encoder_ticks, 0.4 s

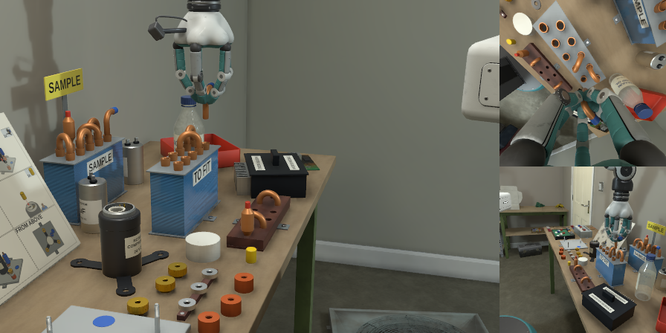R joints 4 44 85 0 51 69, 673 -44 216, 0 0 -100, 29 -96 0, 8, tips 0 -7 146, 9 -1 146, 8 12 144, -9 12 145, -10 -1 147. Torso joints 760. Base. Camera 22 862 414, 50 -82 -29, -85 -52 1
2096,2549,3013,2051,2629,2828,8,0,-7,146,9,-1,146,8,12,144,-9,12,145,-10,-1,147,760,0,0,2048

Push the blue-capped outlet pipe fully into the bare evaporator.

2109,2595,2969,2092,2666,2803,0,-1,2,140,-5,2,137,2,5,140,-3,5,139,6,2,137,760,0,0,2048
